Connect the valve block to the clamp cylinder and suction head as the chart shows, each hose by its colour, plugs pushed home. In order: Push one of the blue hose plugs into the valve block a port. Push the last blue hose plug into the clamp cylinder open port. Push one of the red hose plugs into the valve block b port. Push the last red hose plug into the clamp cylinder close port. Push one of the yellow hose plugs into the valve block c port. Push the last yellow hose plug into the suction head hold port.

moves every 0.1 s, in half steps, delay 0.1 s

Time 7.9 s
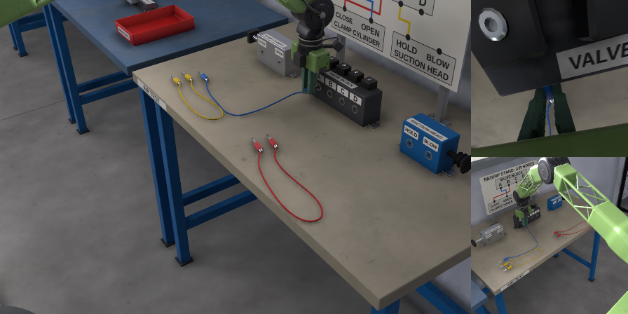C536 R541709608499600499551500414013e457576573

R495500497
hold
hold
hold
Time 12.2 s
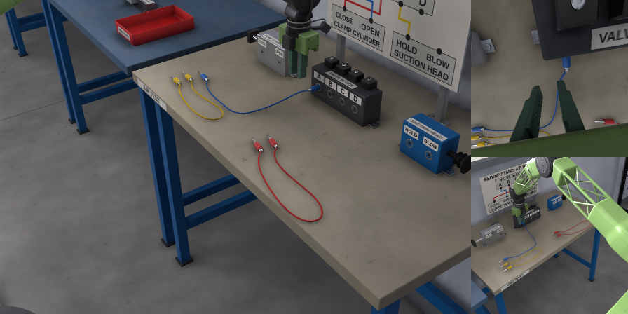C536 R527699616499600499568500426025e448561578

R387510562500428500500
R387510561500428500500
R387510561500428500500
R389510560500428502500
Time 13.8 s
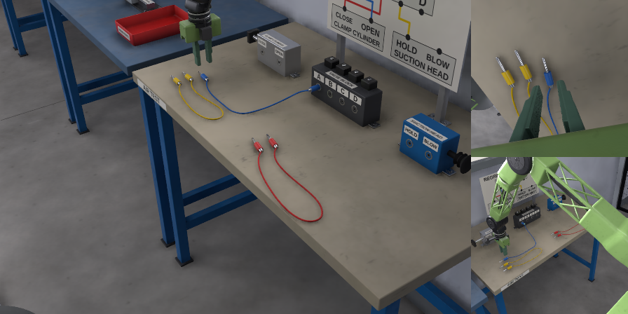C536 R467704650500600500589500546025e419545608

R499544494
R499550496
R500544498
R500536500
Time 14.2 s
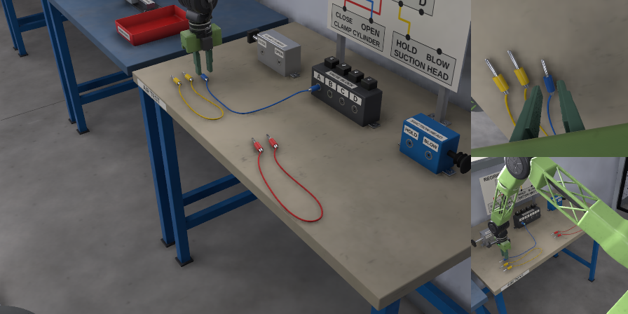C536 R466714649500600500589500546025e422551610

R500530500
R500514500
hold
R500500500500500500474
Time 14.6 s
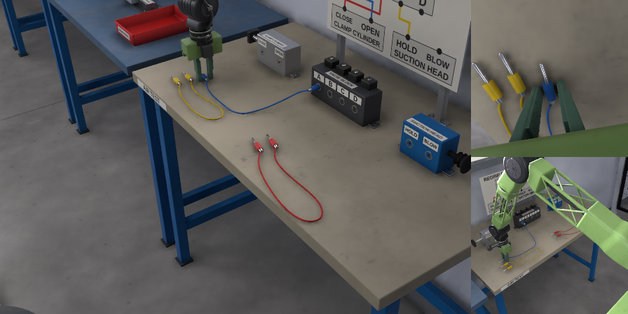C536 R466718649500600500589500546025e423554611

hold
hold
hold
hold
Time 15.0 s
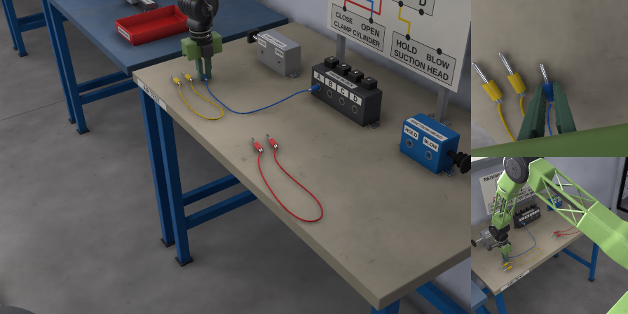C536 R466718649500600500589500546014e423554611

hold
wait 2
R500474500500504500500
R502446500500514500500
R517432495500540500500
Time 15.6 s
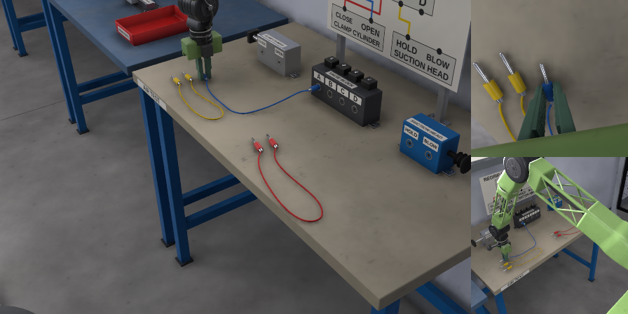C536 R467714649500600500590500544013e421550610

R539438491500566502500
R560458485500578502500
R574476483500582500500
R580494484500584500500
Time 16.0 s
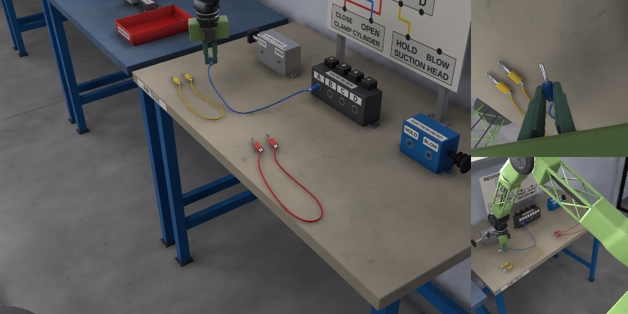C536 R476702647500600500600500495013e424547603

R583504485500584500500
R581508490500582500500
R581514496498580500500
R576522507500570498500
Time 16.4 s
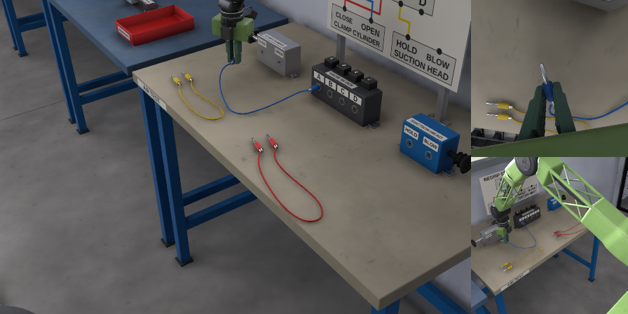C536 R494703644499600500578501437013e433555599

R570526516500556498500
R554526521500532500500
R538524520
R518512511
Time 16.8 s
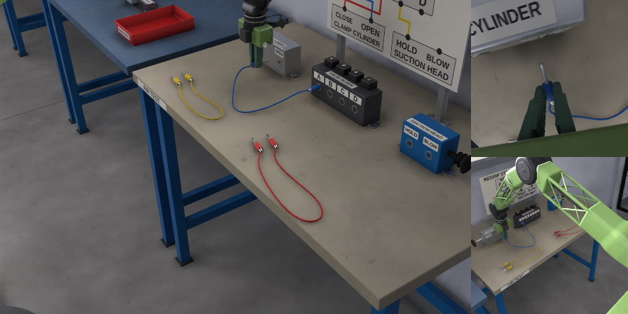C536 R508709647499600500552500415013e439568600

hold
hold
hold
R510502496500502498500
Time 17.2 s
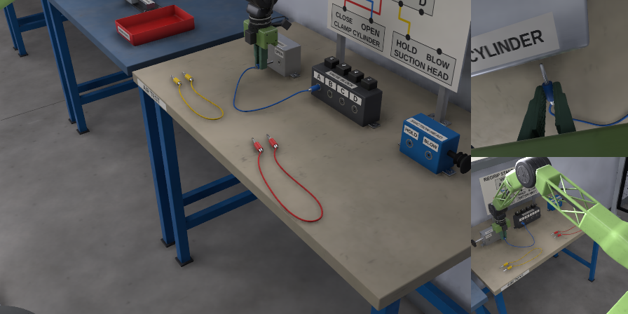C536 R509709648499600500552500415013e439568600

R517500491
R517500491
R513500496
R513500502
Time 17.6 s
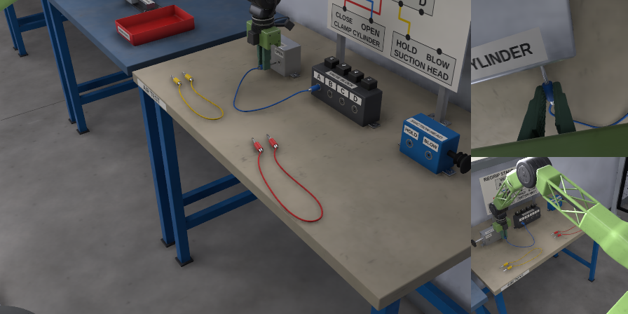C536 R512710647500600500551500414013e441570599

R513502506
R516502507
R516500509
R518500511
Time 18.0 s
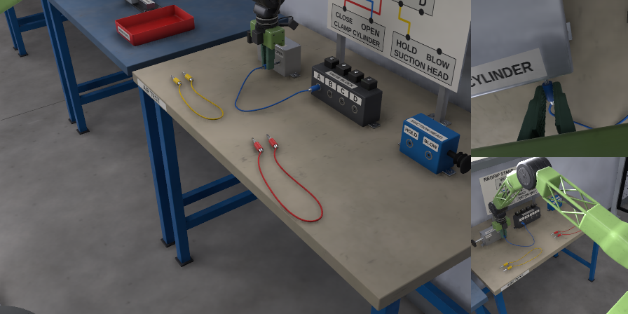C536 R515710648500600500551500414013e442573599

R520500513
R525500514
R523500514
R525500516
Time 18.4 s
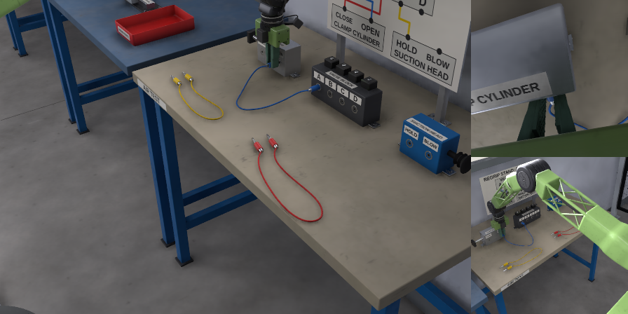C536 R519710650499600499552500414013e443577600

R518500511
R514500508
hold
hold
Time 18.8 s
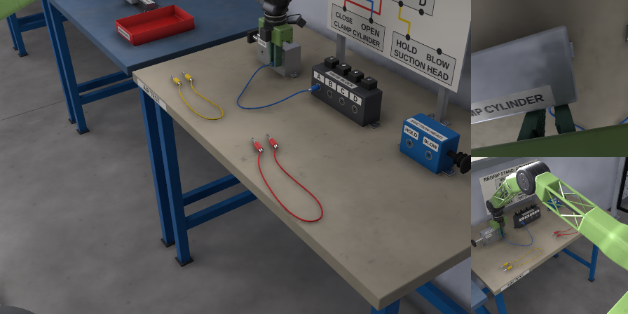C536 R520710651499600499552500414013e443578600

R505500503
R498500498
hold
hold
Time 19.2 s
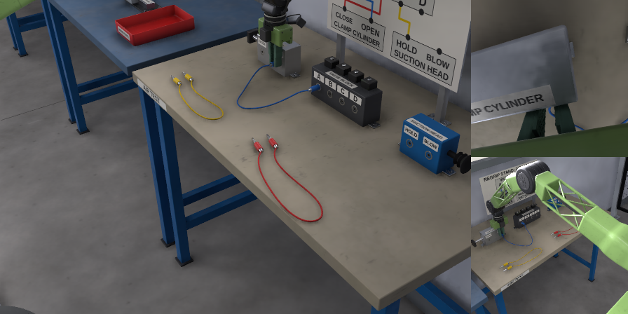C536 R520710651500600500552500414013e443577600

hold
R500500500
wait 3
R500500500500500500512
hold
hold
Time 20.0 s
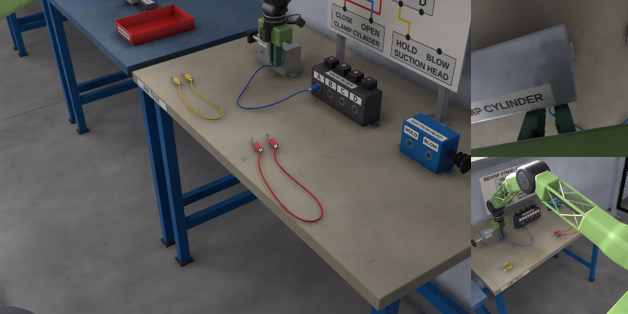C536 R520710651500600500551500414019e443577600

hold
R498490498
R491464494
R486446478500498500500
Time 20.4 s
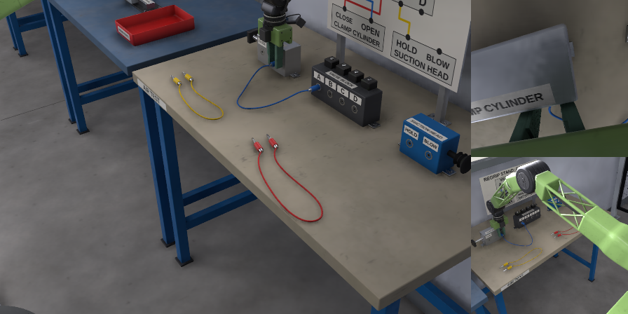C536 R520708651500600500551500414025e442574599

R487448449500494500500
R490464421500482502500
R492484396500464502500
R494500385500450500500
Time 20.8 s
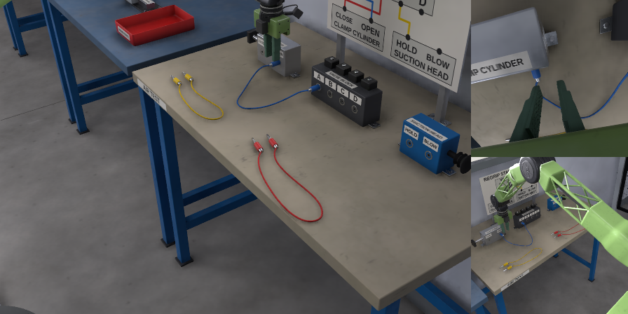C536 R517699638500600500560500420025e442560590

R495508379500444500500
R495508379500444500500
R495508377498444500500
R495508379498444500500
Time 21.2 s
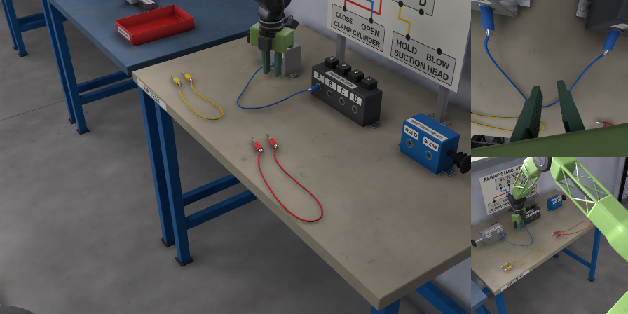C536 R516700611500600501587500451025e445551575

R495508379500444500500
R495510379500444500500
R495510379498444500500
R493508379498444500500
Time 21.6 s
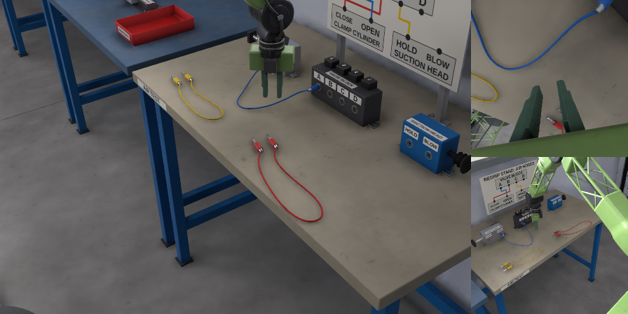C536 R514702585500600501600500492025e449546558

R494508383500446500500
R496508397500452500500
R496506421498468500500
R497504448498482500500
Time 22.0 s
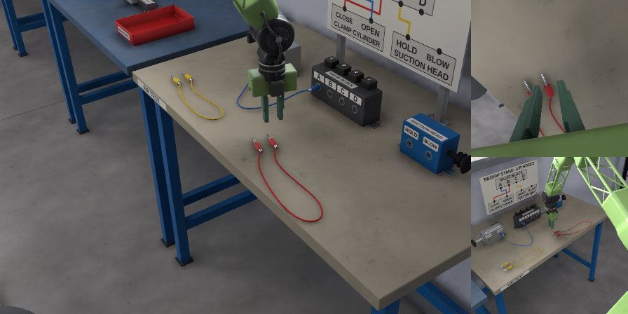C536 R513704561500600501596500529025e451544544

R500502476
R501500494
hold
hold
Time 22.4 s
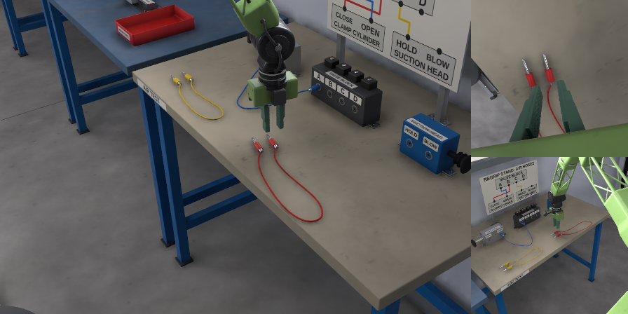C536 R513704556500600500594500534025e452544542

R501522504
R501544506
R501552504
R500544502500502500500
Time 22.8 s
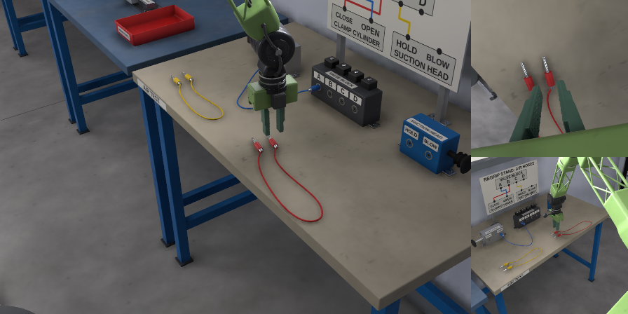C536 R513711557500600500594500534025e455549543

R500534500
R500530500
R500516500
R500504500
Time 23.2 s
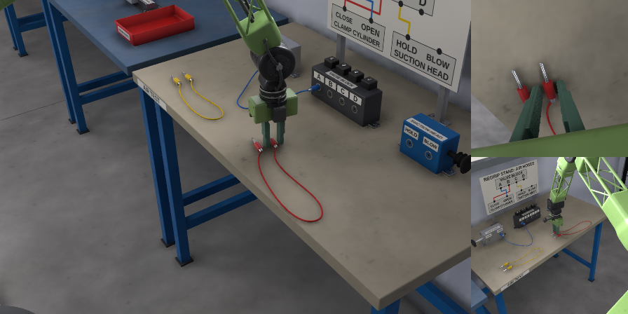C536 R513718557500600500594500533025e457554544

hold
R500500500500500500474
hold
hold
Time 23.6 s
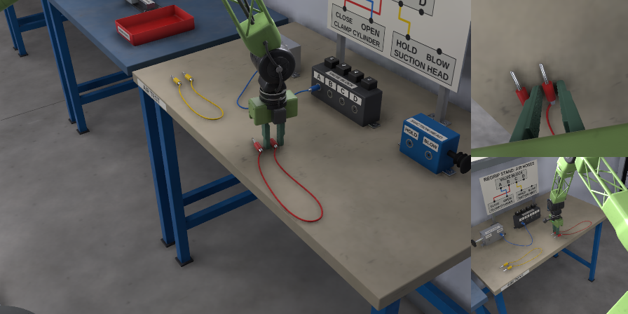C536 R513718557500600500594500533017e457554544

hold
hold
hold
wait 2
R500474500500502500500
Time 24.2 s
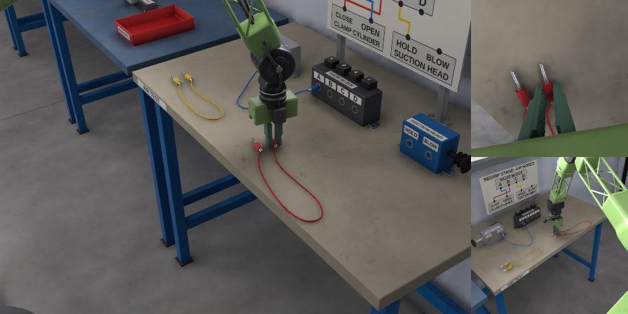C536 R513718557500600500594500533013e457554544

R500448502500510500500
R507434517500532500500
R518440535500552500500
R528458556500564500500
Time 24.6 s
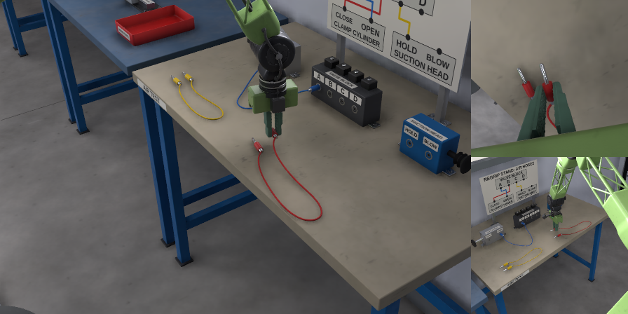C536 R514707559500600500599500517013e452546545

R533474569500570500500
R540492578500570500500
R542502578500572500500
R542506578500574500500
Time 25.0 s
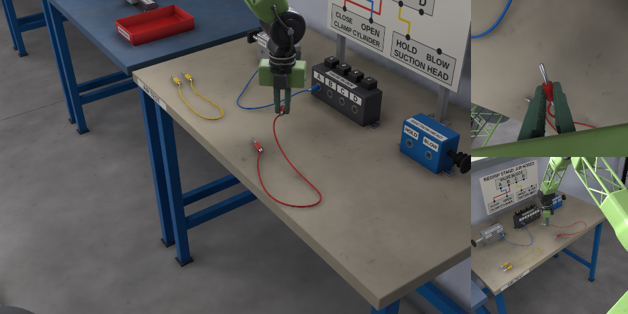C536 R522702575500600500594500465013e452551555

R546512575500574500500
R549516571500568500500
R553522562502556500500
R551526550502542498500
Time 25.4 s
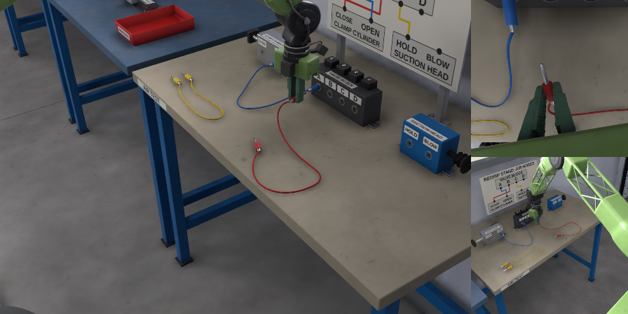C536 R532705590499600499563500423013e455563563

R541526535500522498500
R528518519
R516508507
hold
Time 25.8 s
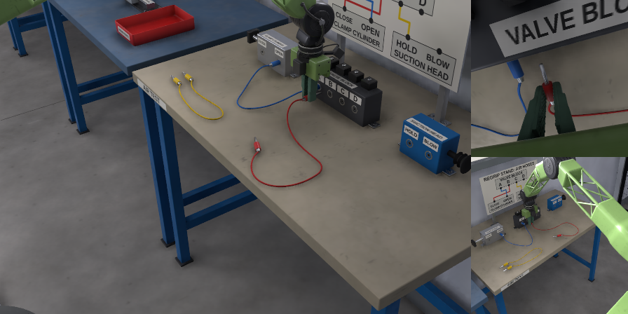C536 R540709597500600499552500414013e458572566

hold
R507500493
R516502489
R519500491
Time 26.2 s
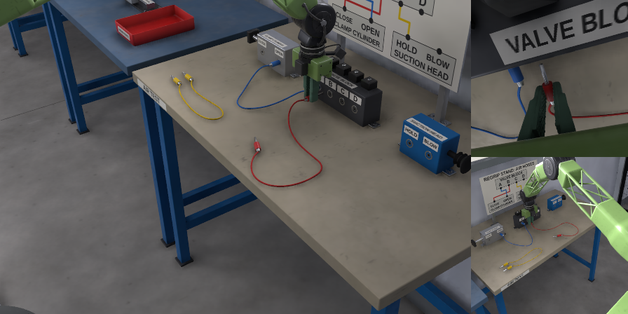C536 R542710596500600500552500414013e459573565

R513500496
R511500502
R513500506
R514500510
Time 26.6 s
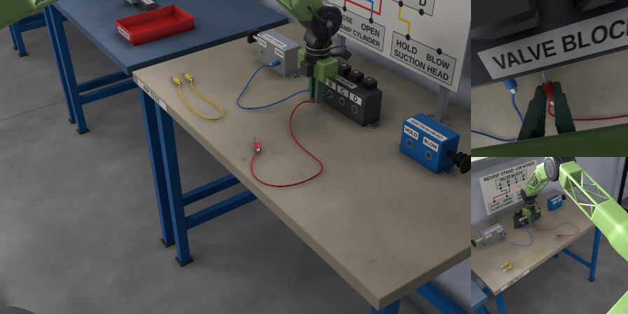C536 R545710596500600500552500414013e460575565

R516500511
R520500513
R520500513
R523500514
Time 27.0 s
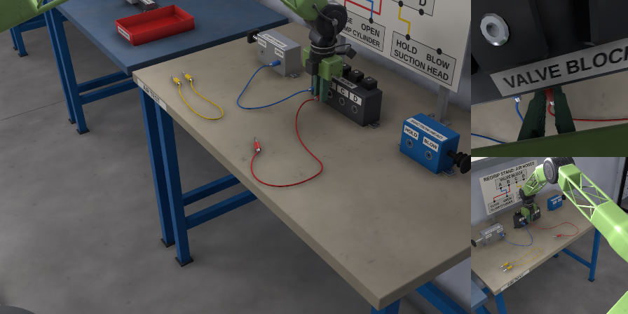C536 R548710598499600499552500415013e461579566

R521500515
R525500516502502498500
R520500513
R513500506
